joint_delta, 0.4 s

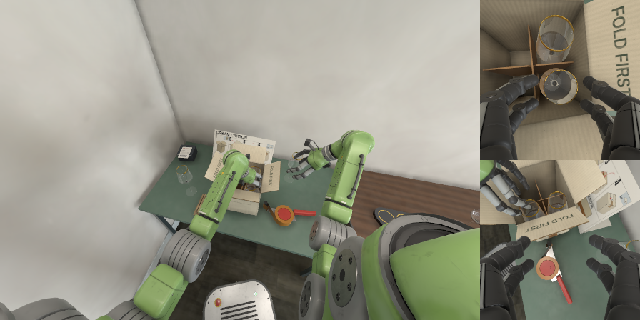R joints 36 -6 69 58 98 -147 81, 522 -341 390, 37 44 -82, 77 -64 0, 78, tips 18 -47 147, 18 47 147, -18 47 147, -18 -47 147. L joints -33 3 62 39 37 -97 125, 549 -142 283, 25 -31 -92, -48 -86 16, 59, tips 19 38 146, 18 -37 147, -18 -40 147, -18 38 146. Torso joints 818. Base. Head -10 48. Camera 111 -15 943, 66 -11 -74, -17 -99 0

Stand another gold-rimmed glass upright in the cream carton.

R499501499501499501500499t500500500i500500500m500500500r500500500 L554530580465524396605504t500501500i500497500m500500500r500502500 B500500500
